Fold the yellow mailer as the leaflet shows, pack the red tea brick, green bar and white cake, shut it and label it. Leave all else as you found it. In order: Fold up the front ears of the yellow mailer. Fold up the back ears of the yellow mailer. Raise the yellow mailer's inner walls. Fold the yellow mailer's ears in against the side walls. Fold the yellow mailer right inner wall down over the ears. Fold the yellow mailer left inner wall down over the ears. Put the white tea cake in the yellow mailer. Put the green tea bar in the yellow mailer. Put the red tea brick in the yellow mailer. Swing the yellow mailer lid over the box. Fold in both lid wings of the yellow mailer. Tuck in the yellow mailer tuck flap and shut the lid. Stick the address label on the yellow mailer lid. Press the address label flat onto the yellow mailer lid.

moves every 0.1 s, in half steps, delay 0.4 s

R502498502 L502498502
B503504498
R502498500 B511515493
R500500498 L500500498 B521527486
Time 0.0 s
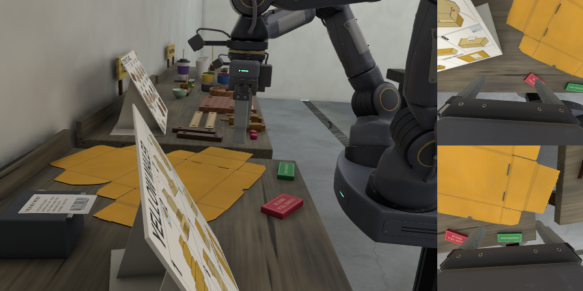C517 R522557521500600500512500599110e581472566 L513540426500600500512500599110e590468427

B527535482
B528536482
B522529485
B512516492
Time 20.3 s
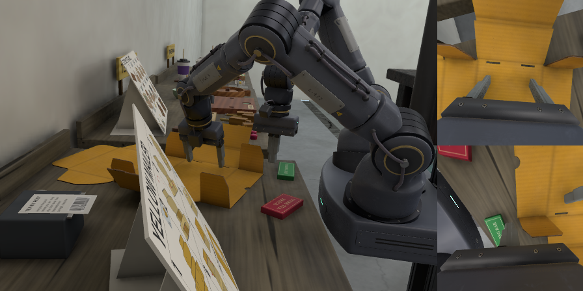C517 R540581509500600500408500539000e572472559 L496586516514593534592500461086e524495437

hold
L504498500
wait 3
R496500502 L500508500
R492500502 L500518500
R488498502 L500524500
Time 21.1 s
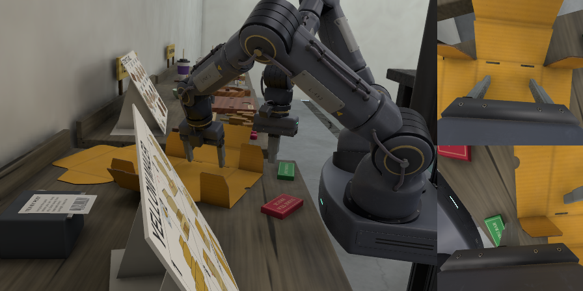C517 R540581509500600500408500539000e572472559 L496586516514593534592500461086e524495437

R488496504 L500522500
R482488506 L500516500
R474478510
R464466514
R454462516
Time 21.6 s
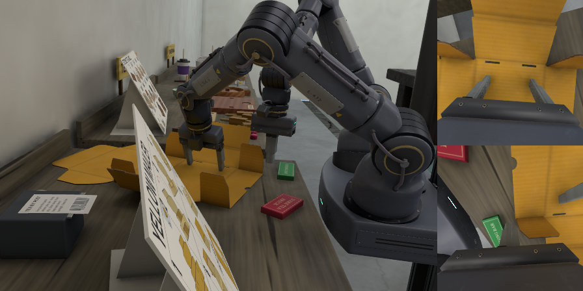C517 R539581509500600500408500539000e571472559 L495589516514593534592500461086e523496438

R446466518 L502516500500502500500
R442472520
R438482524
R436494524e474518512
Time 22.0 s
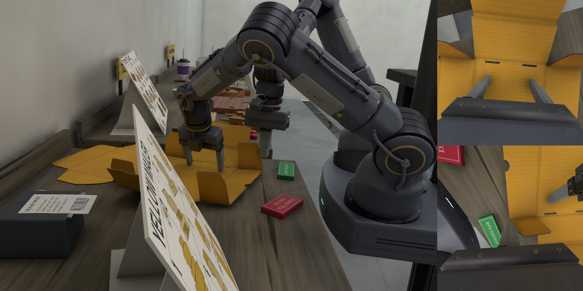C517 R534577511500600500408500539000e572472561 L495589516514593534592500461085e523497438

R436506524 Le492510496
R440516522
R454520516
R468520512
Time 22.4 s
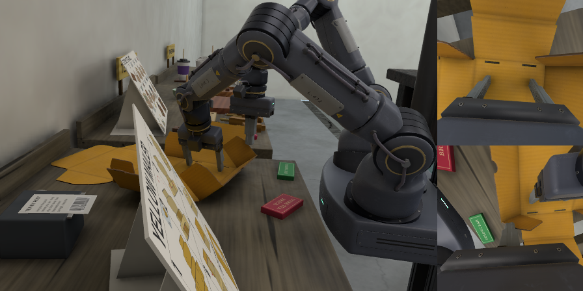C517 R523570515501600500408500539000e571473563 L495589516514593535592500461085e522497438

R484514506
R494506502
R498488502
R492468504
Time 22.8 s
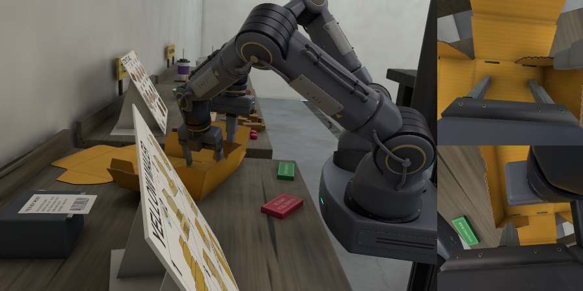C517 R511571519500600500408500539000e564478564 L495589516514593535592500461085e522497437

R474458512
R454462522
R432476532
R414490540
